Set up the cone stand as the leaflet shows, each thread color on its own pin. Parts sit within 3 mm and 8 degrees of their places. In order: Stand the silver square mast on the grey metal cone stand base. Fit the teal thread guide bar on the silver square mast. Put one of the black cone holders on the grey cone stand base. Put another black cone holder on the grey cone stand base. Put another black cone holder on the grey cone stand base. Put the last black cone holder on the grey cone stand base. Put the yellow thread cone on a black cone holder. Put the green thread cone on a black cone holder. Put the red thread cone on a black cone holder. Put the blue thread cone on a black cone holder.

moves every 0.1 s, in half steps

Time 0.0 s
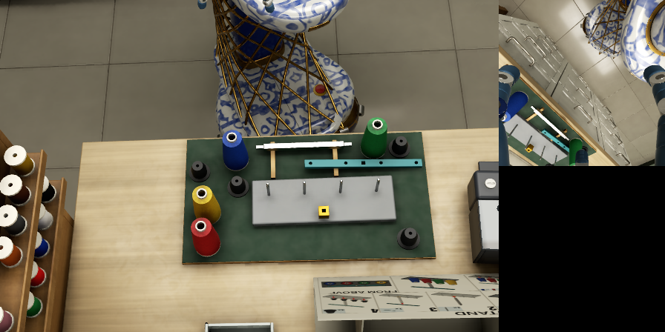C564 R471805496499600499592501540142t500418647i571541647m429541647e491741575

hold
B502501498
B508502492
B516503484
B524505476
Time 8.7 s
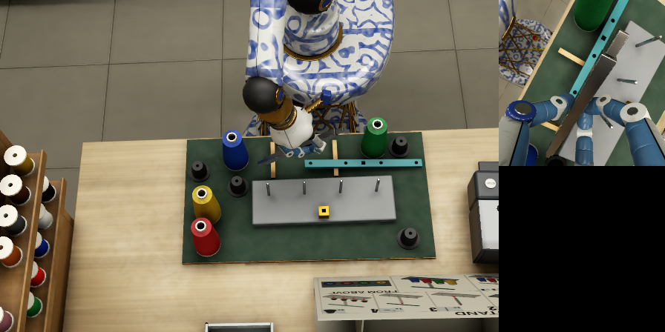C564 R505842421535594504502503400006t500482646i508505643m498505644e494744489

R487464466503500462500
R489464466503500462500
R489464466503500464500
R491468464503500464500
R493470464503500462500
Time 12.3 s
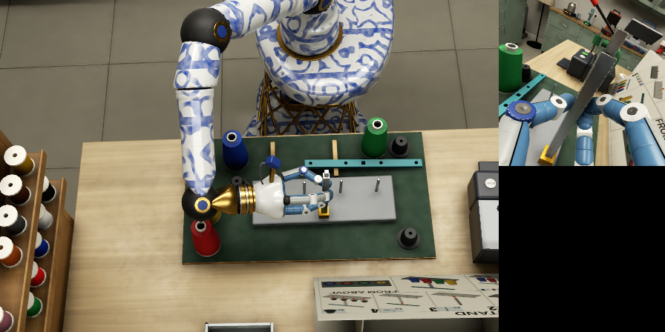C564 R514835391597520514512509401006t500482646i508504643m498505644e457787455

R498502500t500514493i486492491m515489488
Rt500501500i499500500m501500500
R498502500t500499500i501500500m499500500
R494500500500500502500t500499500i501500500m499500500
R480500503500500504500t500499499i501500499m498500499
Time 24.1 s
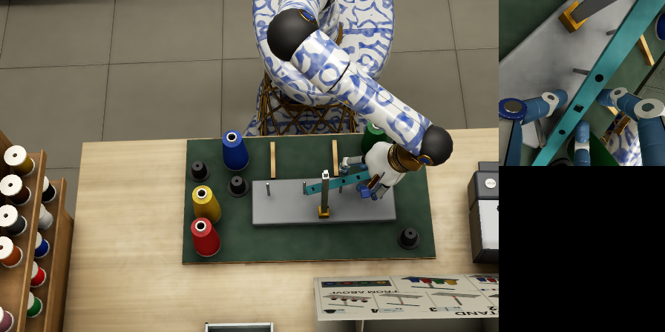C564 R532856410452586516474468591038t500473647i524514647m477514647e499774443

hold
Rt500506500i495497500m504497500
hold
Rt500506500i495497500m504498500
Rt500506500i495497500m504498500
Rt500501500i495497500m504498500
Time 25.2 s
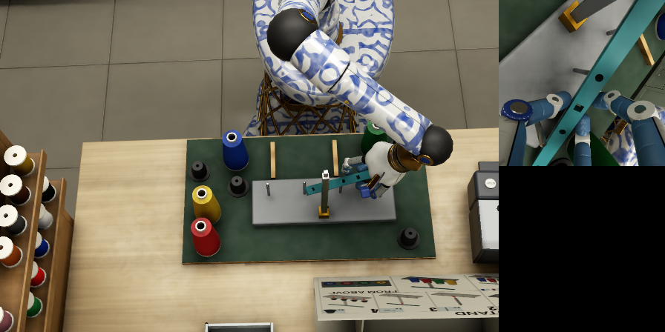C564 R532856410452586516474468591024t500478647i517510647m486509647e499774443

Rm505496500
Rm506495499
Rm507495498
Rm507494498
Rm503496498
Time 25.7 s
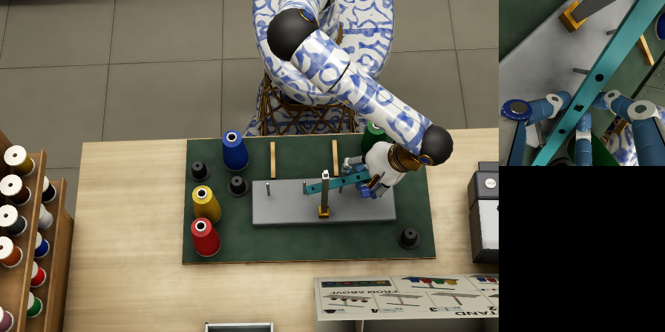C564 R532856410452586516474468591021t500477647i518510647m490508648e499774443

Rt500507497i494496497m508493494
Rt500512495i487493494m514489491
Rt500515493i485491491m517487488
R500494500t500515493i490493494m513488490
R500484498t500516493i495493497m509488492
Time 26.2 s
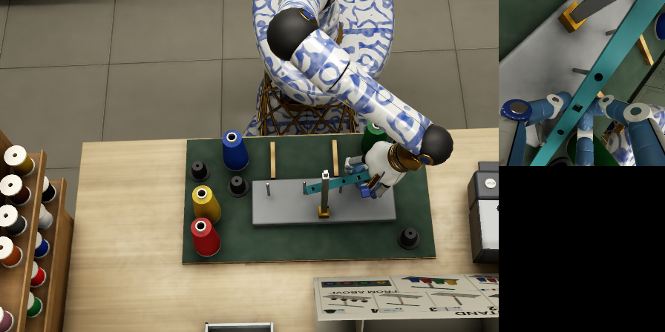C564 R532856410452586516474468591012t500478646i509507643m496507645e499774443

R498474498t500514494i496493498m508487493
R496466498498500498500i492494495m512488491
R494452496496504494500
R488438494492510488500
R480430489491514480500e459466543
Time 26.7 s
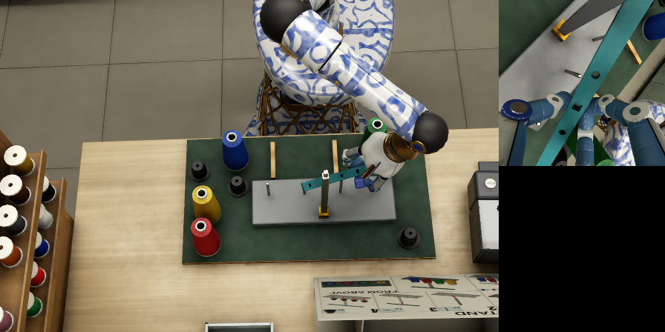C564 R530845409457589515475472593011t500478647i509507643m497507645e496768449

R474422487489516476500e453464549
R468418483487518476500e454464555
R469416481485520476500
R467418479487520474500
R465422477487518474500m510488491
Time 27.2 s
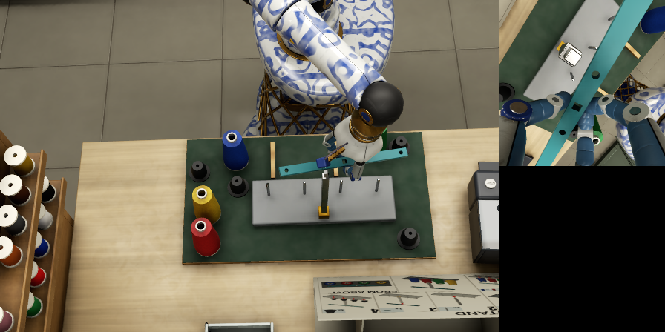C564 R523823405481598508487489599011t500478647i509507643m497507645e485759463

R469432475489516478500
R475442475491514482500
R481456477492512486500
R484468484494508488500
R492482492496504492500
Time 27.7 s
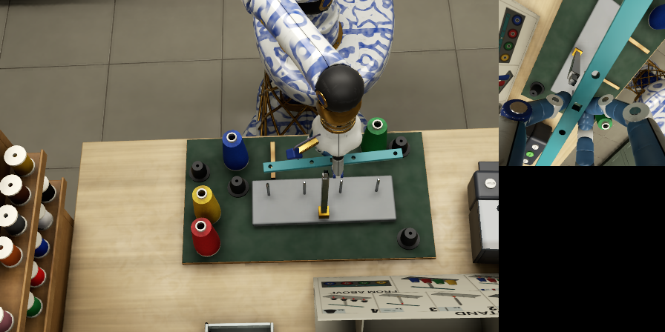C564 R517808398500600500498500600011t500478647i509507643m497507645e480757469

R496494496498502498500
hold
R500500500
hold
R498502500498502500500
R496506496496504502500
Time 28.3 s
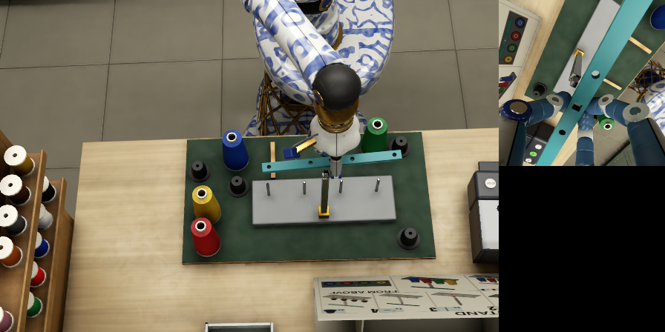C564 R517808398500600499499501600011t500478647i509507643m497507645e479757470

R492508492494506502500
R492510490492508502500m509487492
R492510492492508502500
R494508494492506502500
R494504494
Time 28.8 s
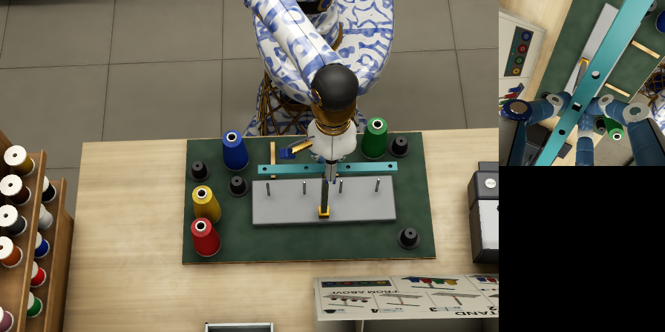C564 R515811396498600493505507600011t500478647i509507643m497507645e479755472

hold
hold
hold
R500506502
R500512500
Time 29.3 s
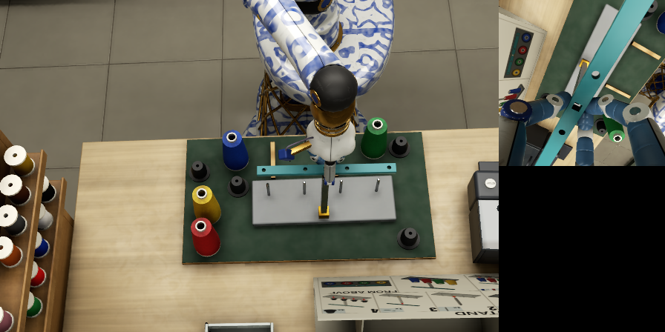C564 R514812395498600492505508600011t500478647i509507643m497507645e479756472

R500516500
R502518500
R500518500
R500518500
hold
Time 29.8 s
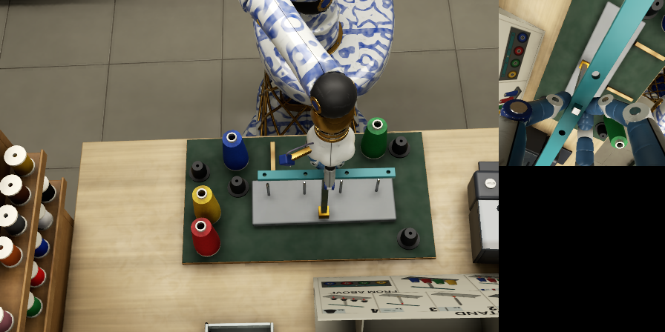C564 R514817395498600492505508600011t500478647i509506643m497507645e478756472

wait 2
Rt500511496i495495497m508492494
Rt500504499i498498499m502496498
R500500500t500499500i501500500m499500500
R500498500i501501500m499501500
Rt500499500i502501500m498501500
R502496500500502500500t500498500i502501500m498501500
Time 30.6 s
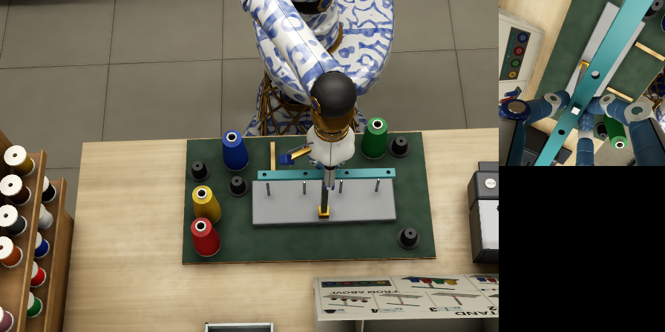C564 R514817395498600492505508600015t500476647i511508643m496508645e478756472

R504484498500508498500t500495499i506503501m493503500
R508472492500514498500t500489499i513507502m481507501
R512468486500526498500t500492499i512506502m480507501
R517472482500536496500t500497500i509504502e519504483
R525476475500546494500t500502500i505502501e523506475
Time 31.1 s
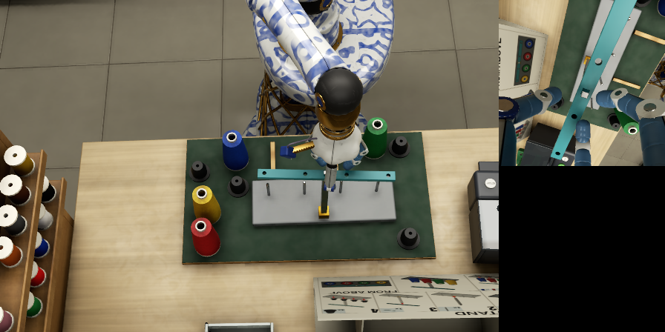C564 R517811393499600492520508598042t500466646i523514645m478514646e481756470

R529482469500552494500t500503500i503501501e529508467
R537490463500558494500
R539496459500562494500
R539504459498562492500
R537512463498560492500
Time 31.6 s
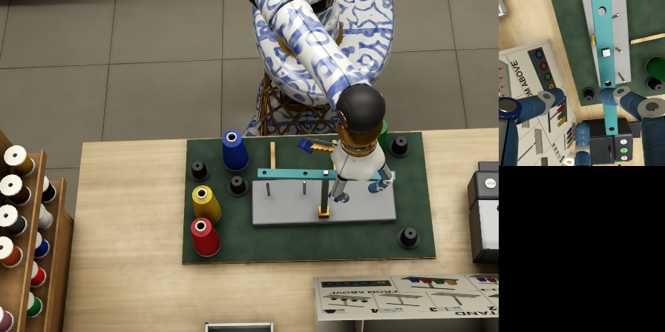C564 R526807384501600492567505574046t500469646i526515646m474516646e491759460

R535518467498560494500
R537524469498562494500
R535528473498562492500
R531532477498562492500
R531536481500560492500
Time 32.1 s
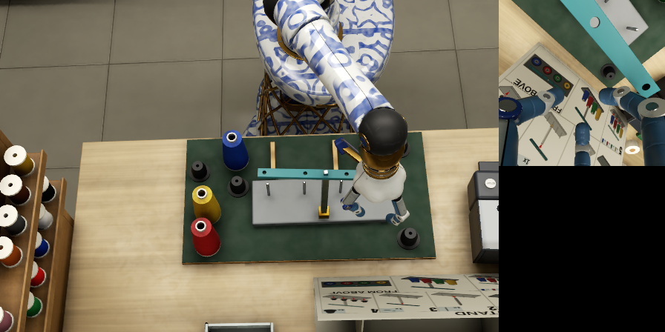C564 R537815375504599489598498518046t500469646i526515646m474516646e499763453

R530536485500560492500e514510486
R528538489498562494500e512506492
R528542491498562494500
R528544495498562492500
R526546497498562492500
